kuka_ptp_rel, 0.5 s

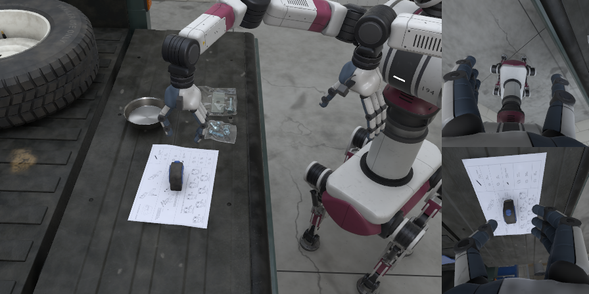R joints 126 35 67 55 113 82 66, 748 -323 150, 9 10 -99, -66 75 1, 61, tips 0 -42 145, 23 37 146, 0 37 146, -23 37 146. L joints 147 16 78 99 127 85 -13, 490 4 263, 0 0 -100, 0 -100 0, 126, tips 0 76 145, 23 -74 147, 0 -74 147, -23 -74 147. Torso joints 119. Camera 1270 353 882, -51 -53 -68, -73 69 2

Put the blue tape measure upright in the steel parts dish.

R: PTP_REL {A1 -3.01, A2 -4.68, A3 0.95, A4 -8.32, A5 0.96, A6 -0.02, A7 -6.25}
R: GRIP(59.8)
R: SET_thumb({thumb_x 0.0, thumb_y -4.7, thumb_z 0.9})
R: SET_index({index_x 0.0, index_y 5.3, index_z 1.0})
R: SET_middle({middle_x 0.0, middle_y 5.3, middle_z 1.0})
R: SET_ring({ring_x 0.0, ring_y 5.3, ring_z 1.0})
L: PTP_REL {A1 -0.04, A2 0.03, A3 -0.03, A4 -0.03, A5 -0.02, A6 0.00, A7 -0.05}
